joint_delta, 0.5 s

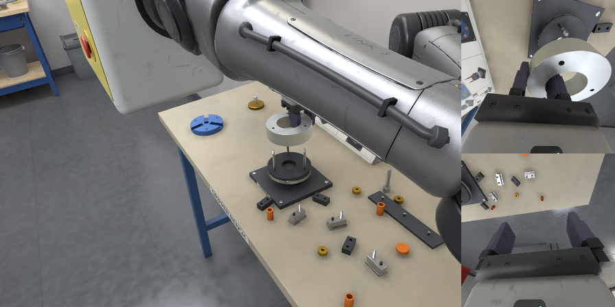R joints 11 82 -27 144 73 -87 57, 282 -348 338, 0 0 -100, 0 -100 0, 94. L joints 58 25 -95 109 55 -82 -4, 378 43 172, 1 0 -100, -100 2 -1, 34. Torso joints 597. Base. Camera -140 -662 698, 32 75 -58, 88 -46 -11

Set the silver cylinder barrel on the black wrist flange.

R500500500500500500500500 L487476495494492495518466 B500500500
